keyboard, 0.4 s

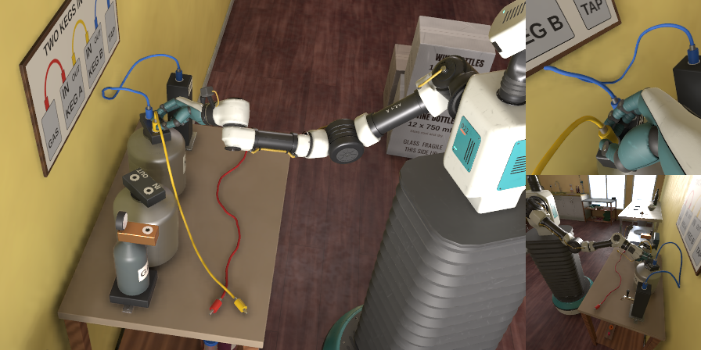R -206 1140 1393, -81 50 -31, -38 -6 92, 13, tips 19 35 123, 23 64 126, 6 62 125, -10 43 56, -22 42 51. Base. Camera 2163, 5 69 73, 100 -7 0

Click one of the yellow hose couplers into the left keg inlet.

> d1 r1 s1 z9 thumb 1 -11 2 index 0 10 1 middle 0 9 1
